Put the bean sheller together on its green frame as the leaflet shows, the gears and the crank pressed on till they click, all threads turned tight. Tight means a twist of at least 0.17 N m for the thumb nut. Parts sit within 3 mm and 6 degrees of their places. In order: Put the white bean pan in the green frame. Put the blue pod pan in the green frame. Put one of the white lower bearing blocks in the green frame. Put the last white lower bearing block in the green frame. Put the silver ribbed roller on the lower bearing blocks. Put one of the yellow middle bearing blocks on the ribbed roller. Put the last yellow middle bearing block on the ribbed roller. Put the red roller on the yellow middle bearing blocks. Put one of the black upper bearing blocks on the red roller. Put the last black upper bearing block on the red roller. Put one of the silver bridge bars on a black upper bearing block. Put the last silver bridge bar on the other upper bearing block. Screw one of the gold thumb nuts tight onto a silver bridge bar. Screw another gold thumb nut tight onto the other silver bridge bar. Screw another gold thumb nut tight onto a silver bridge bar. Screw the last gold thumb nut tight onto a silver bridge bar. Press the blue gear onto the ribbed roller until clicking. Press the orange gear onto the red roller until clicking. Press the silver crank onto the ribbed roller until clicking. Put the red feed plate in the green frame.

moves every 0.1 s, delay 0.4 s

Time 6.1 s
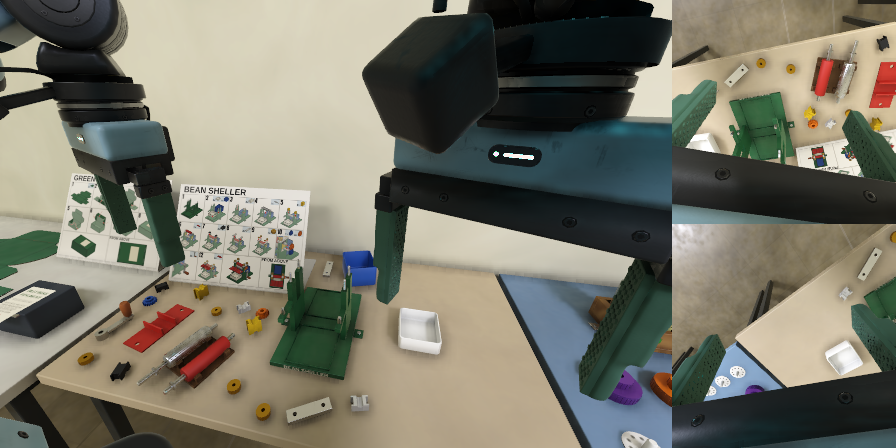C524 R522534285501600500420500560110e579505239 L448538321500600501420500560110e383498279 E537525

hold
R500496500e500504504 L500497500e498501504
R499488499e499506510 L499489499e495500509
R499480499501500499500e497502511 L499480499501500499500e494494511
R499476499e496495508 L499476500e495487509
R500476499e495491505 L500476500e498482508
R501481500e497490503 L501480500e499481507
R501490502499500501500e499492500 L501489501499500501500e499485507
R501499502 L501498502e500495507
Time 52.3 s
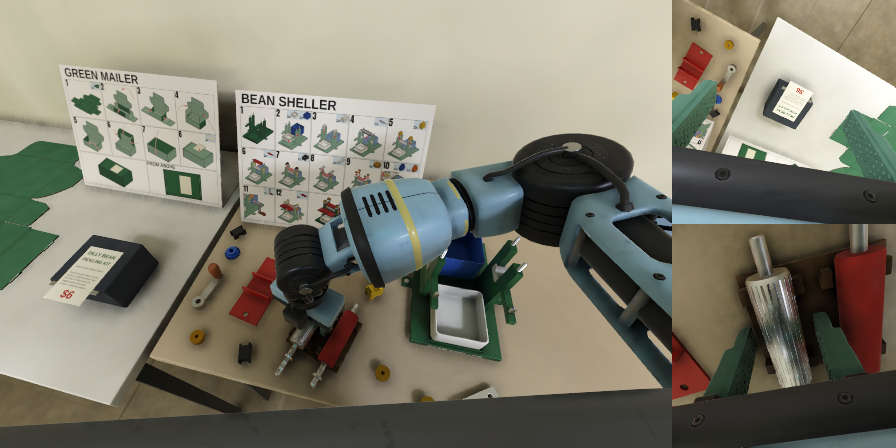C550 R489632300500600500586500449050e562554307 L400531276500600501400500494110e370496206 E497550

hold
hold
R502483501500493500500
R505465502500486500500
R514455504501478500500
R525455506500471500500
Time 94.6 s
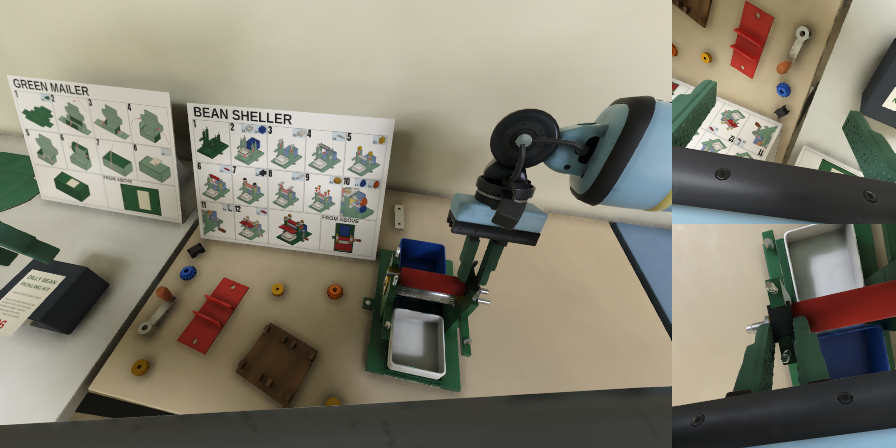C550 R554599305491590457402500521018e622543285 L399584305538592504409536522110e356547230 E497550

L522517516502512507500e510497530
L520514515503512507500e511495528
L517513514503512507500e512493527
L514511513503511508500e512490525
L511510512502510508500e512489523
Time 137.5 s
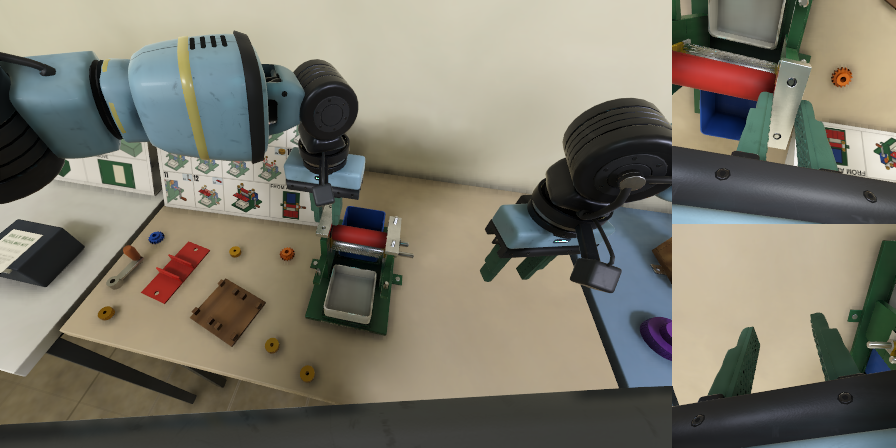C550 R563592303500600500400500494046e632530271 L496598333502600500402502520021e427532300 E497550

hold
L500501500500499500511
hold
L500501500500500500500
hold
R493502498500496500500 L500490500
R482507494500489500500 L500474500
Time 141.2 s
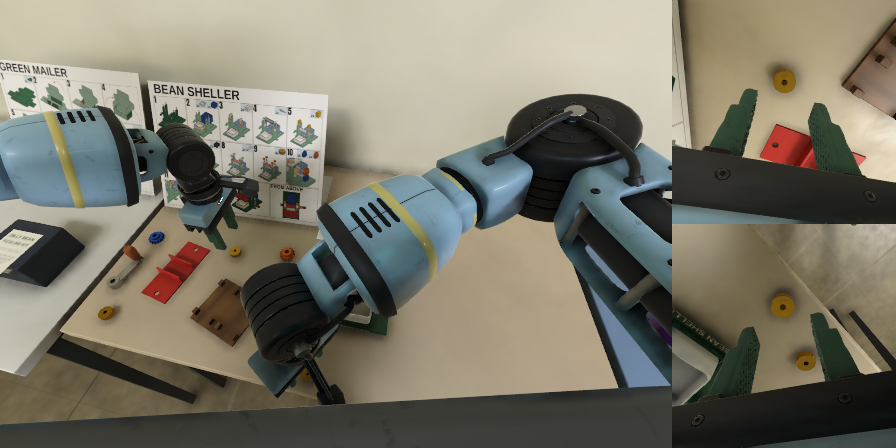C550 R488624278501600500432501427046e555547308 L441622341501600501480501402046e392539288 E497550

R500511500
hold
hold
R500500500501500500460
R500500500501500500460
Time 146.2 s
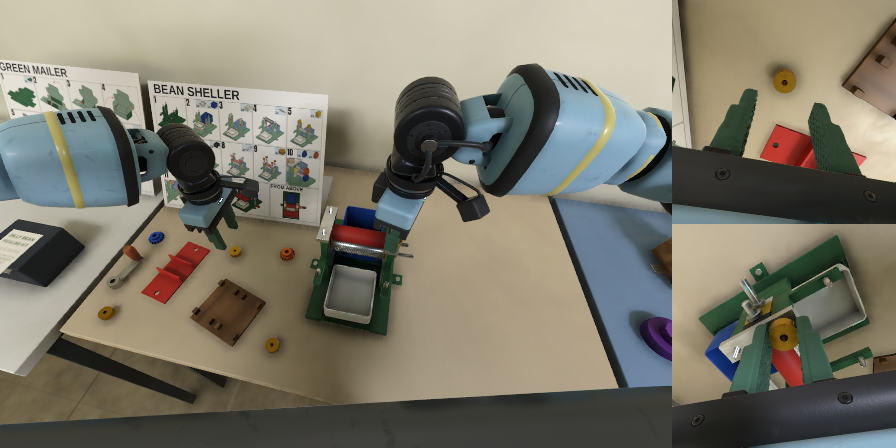C550 R524595320500600500452500412022e599545301 L441622341501600501480501402046e392539288 E497550

R499502500500548500500
R499502500500557500500
R499502500500558500500
R500502500500558500500e500499500
R500502500500558500500
R500502500500558500500
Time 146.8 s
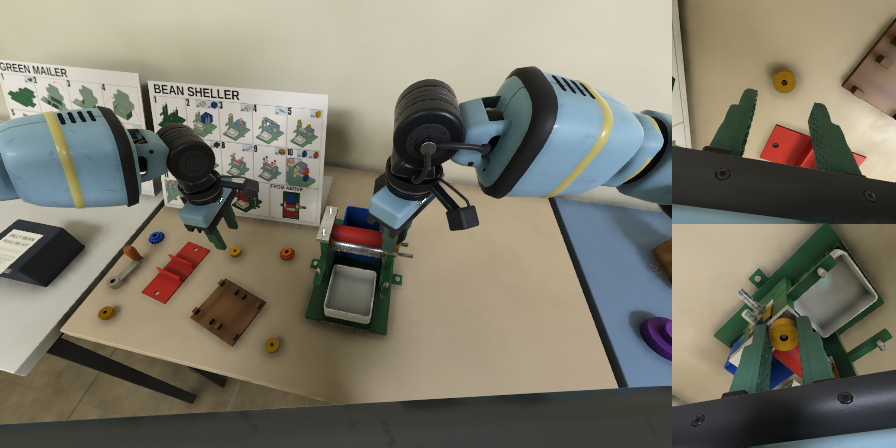C550 R524595320500600500412500452022e599545301 L441622341501600501480501402046e392539288 E497550

R500502500500558500500
R500502500500558500500e499499500
R500502500500558500500
R500501500500558500500
R500501500500558500500
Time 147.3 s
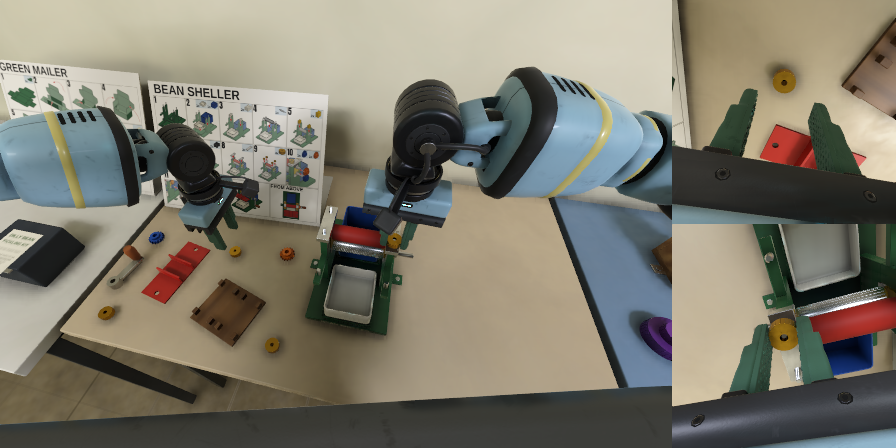C550 R524595320500600501411500546022e599546301 L441622341501600501480501402046e392539288 E497550

R500501500500558500500
R500501500500558500500e500498500
R500501500500558500500
R500501500500558500500
R500501500500557500500
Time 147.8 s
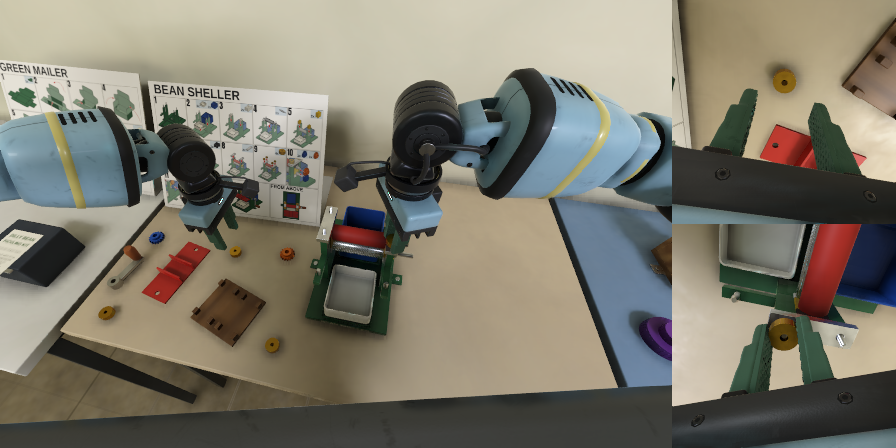C550 R524595320500600501499499600022e599546301 L441622341501600501480501402046e392539288 E497550

R500501500500557500500e501499500
R500501500500557500500
R500501500500558500500
R500501500500558500500
R500501500500557500500e500499500
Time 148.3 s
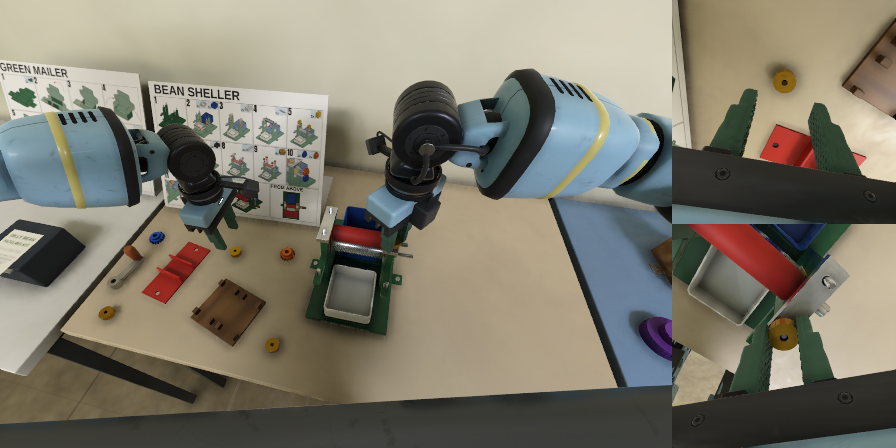C550 R524595320500600500593500538022e599546301 L441622341501600501480501402046e392539288 E497550

R499501500500557500500
R499501500500558500500
R499501500500557500500
R499501500500553500500e500499500
R499501500500534500500
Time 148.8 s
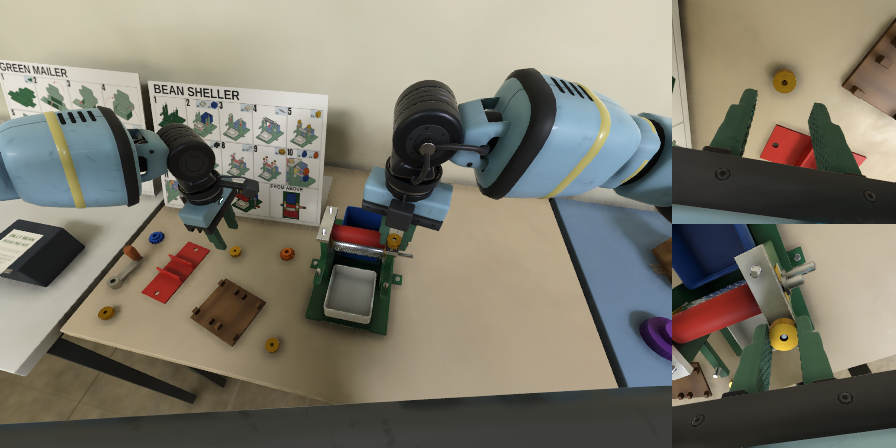C550 R524595320500600500576500436022e599546301 L441622342501600501480501402046e392539288 E497550

hold
hold
R499501500500500500500
hold
R499501500500500500510
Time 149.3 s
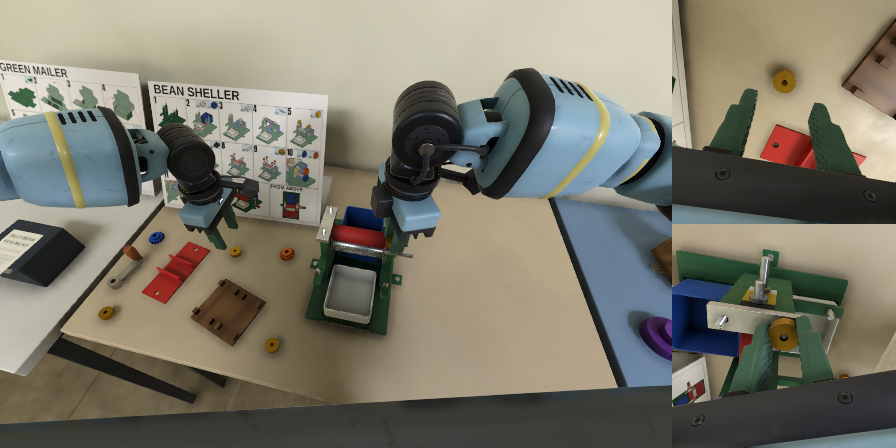C550 R524595320500600500514500401022e599546301 L441622342501600501480501402046e392539288 E497550

hold
R500501500500499500500
R500500500
R500500500500496500500
R500500500500476500500
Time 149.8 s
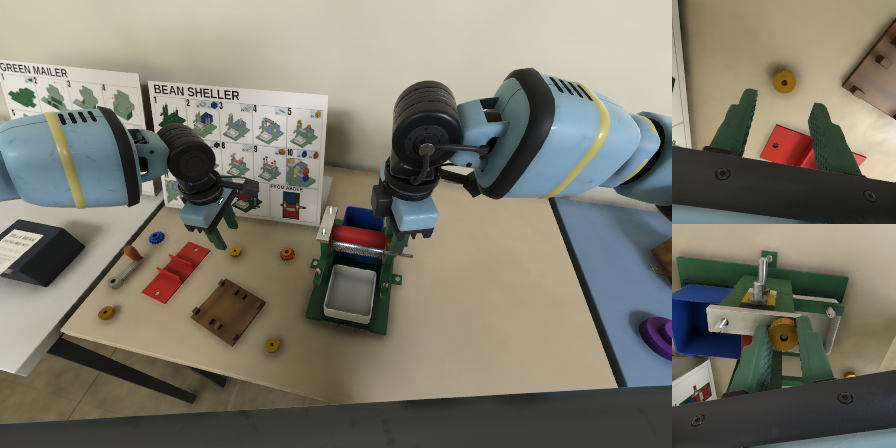C550 R524595320500600500513500401031e599546301 L441622341501600501480501402046e392539288 E497550

R500499500500455500500
R500499500500446500500
R500500500500444500500
R500500500500443500500
R500500500500443500500e500497500
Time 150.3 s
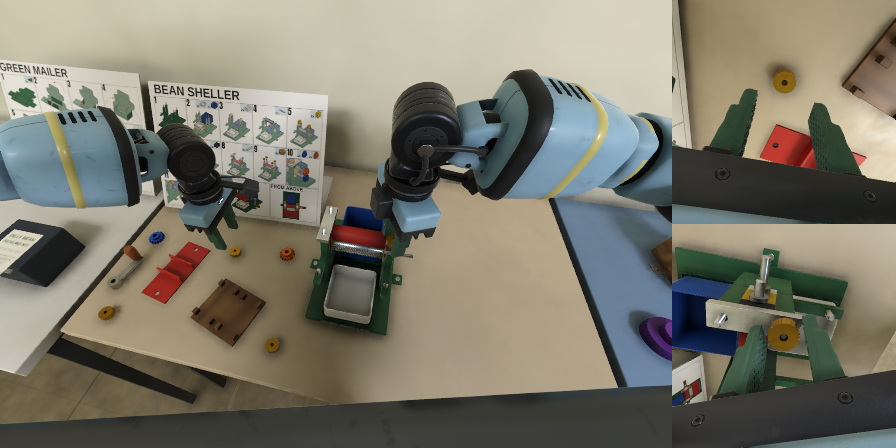C550 R524596320500600500538500407032e599546301 L441622342501600501480501402046e392539288 E497550

R500500500500444500500
R500500500500444500500
R500501500500444500500
R500500500500444500500
R500500500500443500500
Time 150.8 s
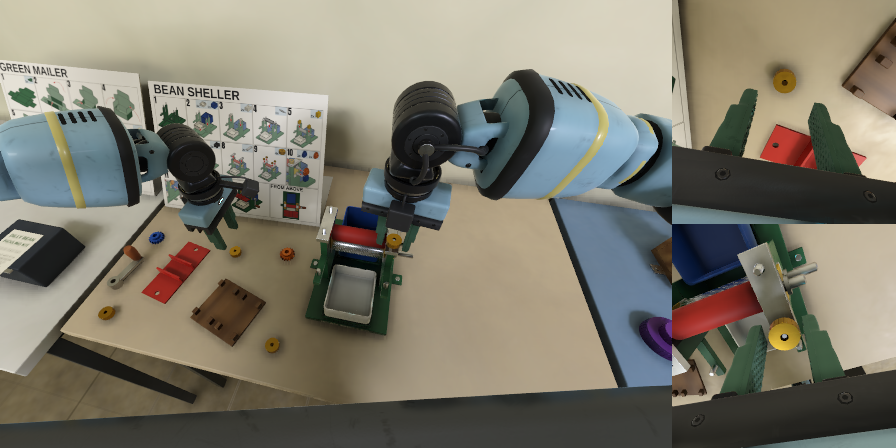C550 R524595320500600500599500488032e599546301 L441622342501600501480501402046e392539288 E497550

R500500500500443500500
R500500500500443500500e500497500
R500500500500444500500
R500500500500444500500
R500500500499444500500
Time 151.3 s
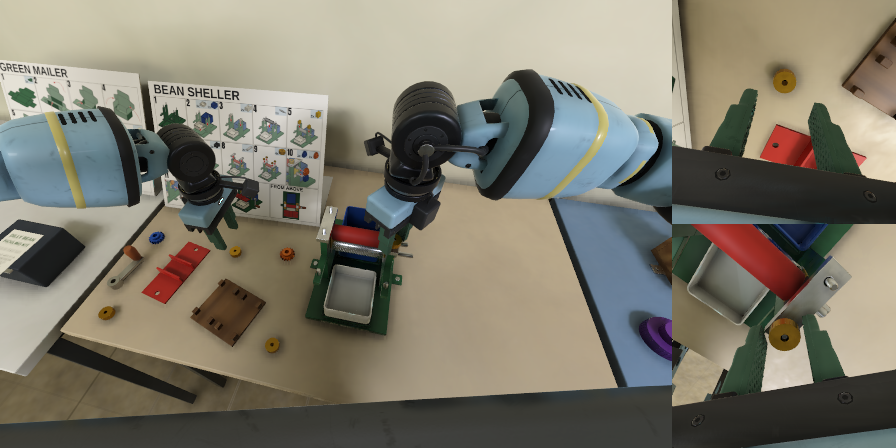C550 R524596320500600501559499581032e599546301 L441622342501600501480501402046e392539288 E497550

R500500500499443500500
R500500500500443500500
R500500500500443500500
R500500500500444500500e501497500
R500500500500444500500
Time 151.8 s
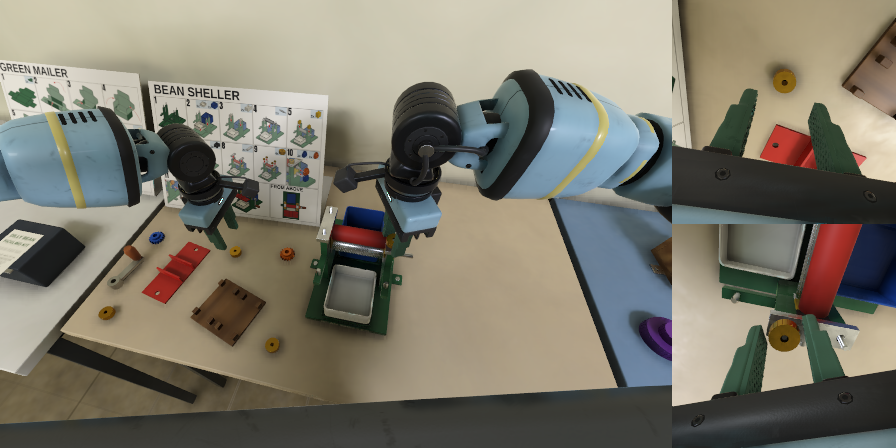C550 R524596320500600500457500591032e599546301 L441622342501600501480501402046e392539288 E497550

R500500500500444500500
R500500500500443500500
R500500500500443500500
R500500500500445500500
R500500500500458500500
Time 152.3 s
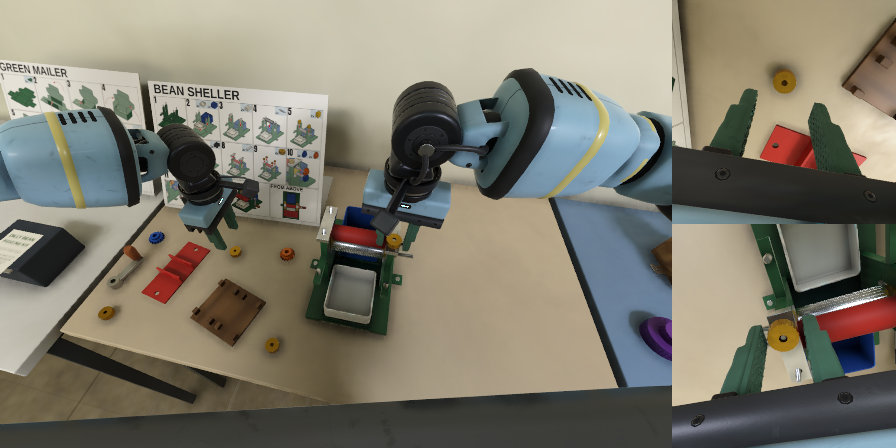C550 R524595320500600500400500506032e599546301 L441622341501600501480501402046e392539288 E497550

R500500500500475500468
R500500500500488500500
hold
hold
hold
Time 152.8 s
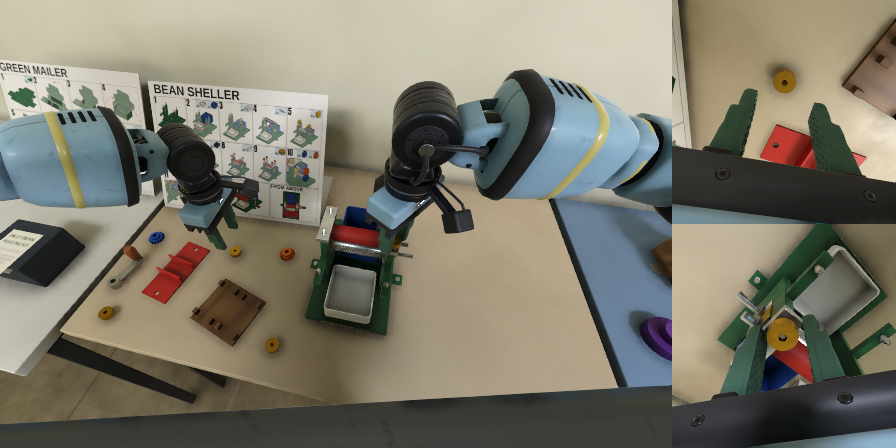C550 R524595320500600501435500424032e599546301 L441622341501600501480501402046e392539288 E497550

hold
R500500499500523500500e500497500
R500500499500547500500
R500500499500556500500
R500500499500556500500
R500500499500556500500e500498500
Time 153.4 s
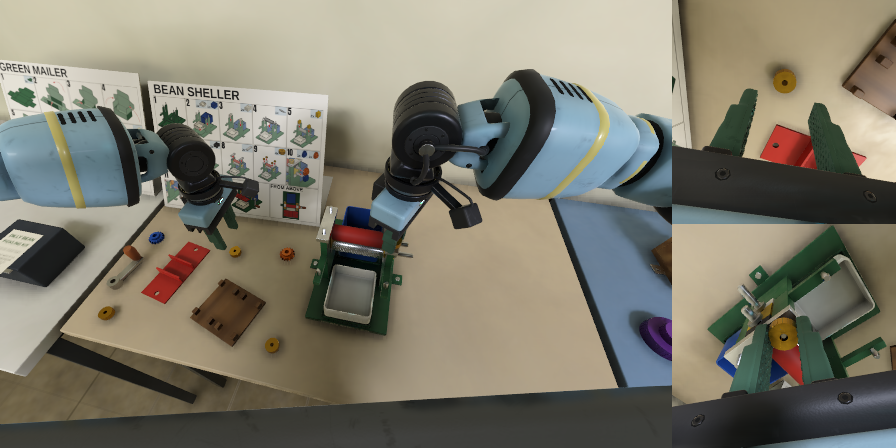C550 R524595320500600501436501423022e599546301 L441622341501600501480501402046e392539288 E497550

R500500499500557500500
R500500499500557500500
R499500499500556500500 L500500500
R499500499500556500500e501499500
R499500499500557500500
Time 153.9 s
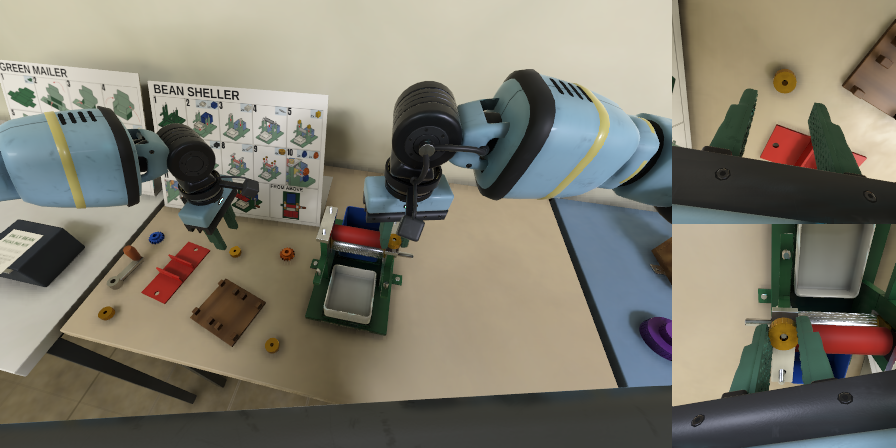C550 R524596320500600501401500516022e599546301 L441622341501600501480501402046e392539288 E497550

R499500499500556500500
R499500500500556500500
R499500500500557500500e500498500
R499500500500557500500
R499500500500557500500
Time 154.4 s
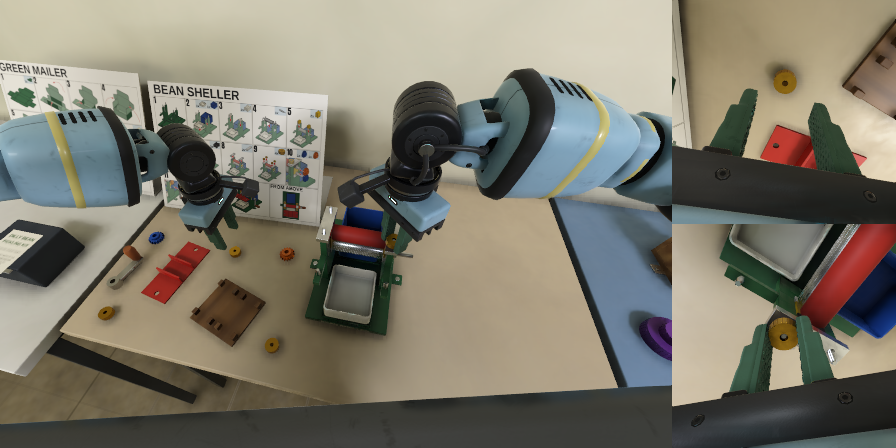C550 R524595320500600500465500594022e599546301 L441622342501600501480501402046e392539288 E497550

R499500500500556500500
R499500500500556500500
R499500500500556500500e500498500
R499500500500556500500
R499500500500556500500
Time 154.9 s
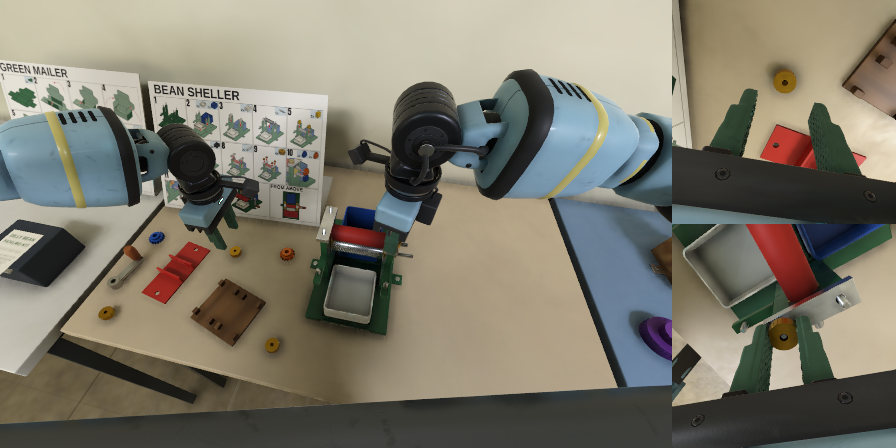C550 R524596320500600500565500576022e599546301 L441622342501600501480501402046e392539288 E497550

R499500500500556500500
R500500500500556500500e500499500
R500500500500556500500
R500500500500556500500
R500500500500556500500
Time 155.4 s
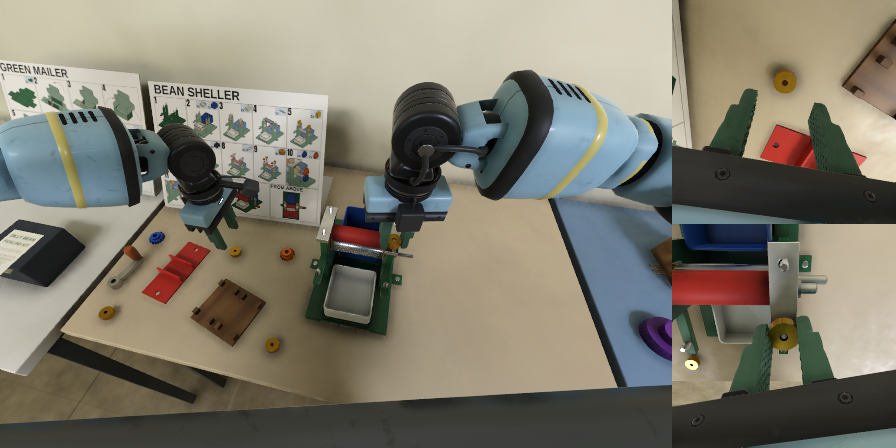C550 R524596320500600500596500471022e599547301 L441622342501600501480501402046e392539288 E497550

R500500500500552500500e499498501
R500500500500533500500
hold
R500500500500502500500
hold
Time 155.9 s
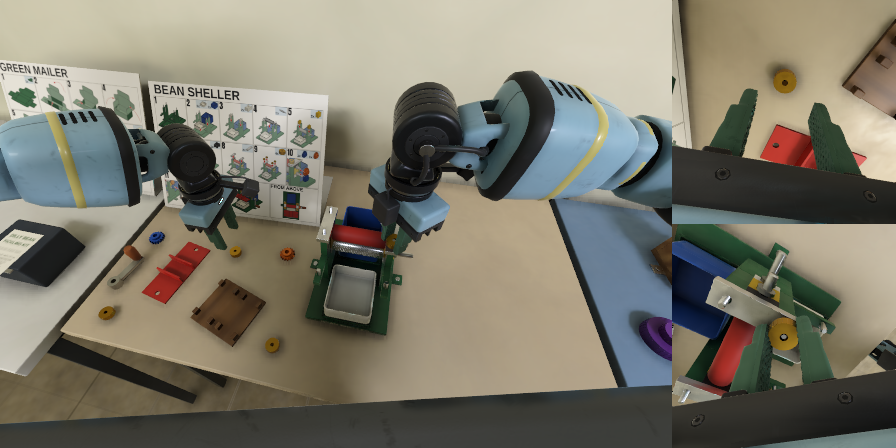C550 R524595320500600500524500403022e599546301 L441622342501600501480501402046e392539288 E497550

hold
R500500500500500500510
hold
hold
hold
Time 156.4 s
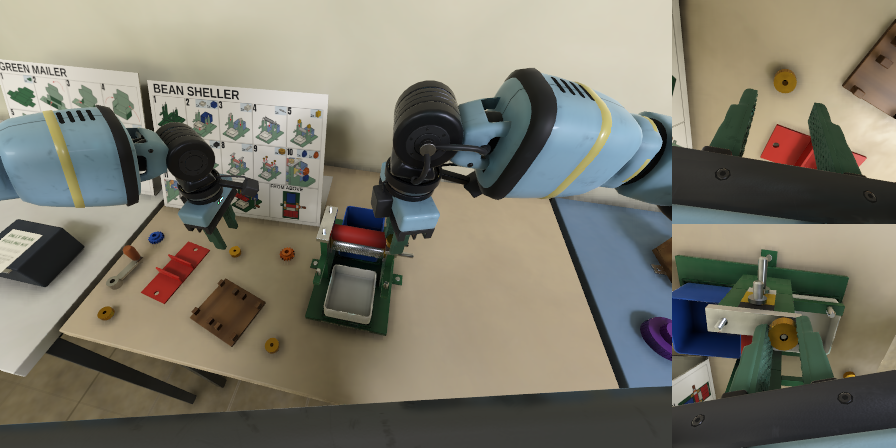C550 R524595320500600500513500401022e599545300 L441621341501600501480501402046e392539287 E497550

R500500500500496500500
R500500500500476500500
R500500500500455500500
R500500500500445500500
R500500500500444500500
